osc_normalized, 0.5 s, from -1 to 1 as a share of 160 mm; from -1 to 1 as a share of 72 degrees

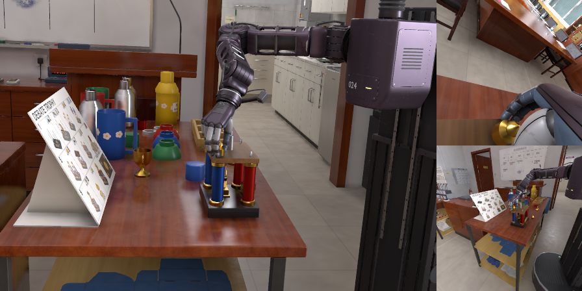R 489 -64 929, 0 -1 -100, 84 55 0, 31, tips 12 17 105, 20 60 105, 5 61 105, -8 34 51, -18 33 46. Base. Camera 1051 1065 1245, -43 -87 -23, -90 43 5

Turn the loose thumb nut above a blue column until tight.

[0.001, 0.003, 0.001, -0.005, -0.001, 0.559, 0.27, 0.000, 0.000, 0.000, 0.000, 0.000, 0.000, 0.000, 0.000, 0.000, 0.000, 0.004, 0.014, -0.002, 0.000, 0.014, 0.000, 0.000, 0.000]
